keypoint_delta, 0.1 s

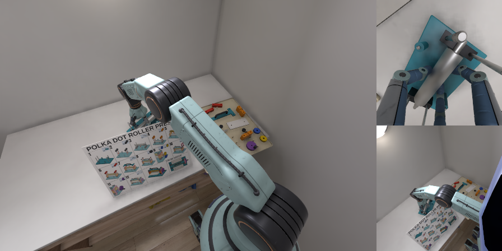R -263 692 505, 3 100 -6, -83 6 56, 42, tips 0 -24 146, 25 21 148, -25 18 148. Base. Head -26 54. Camera 732, 0 81 58, 100 0 0

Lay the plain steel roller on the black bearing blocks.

R499500501488501508512499492t500509496i498495499m505493498 B500500500
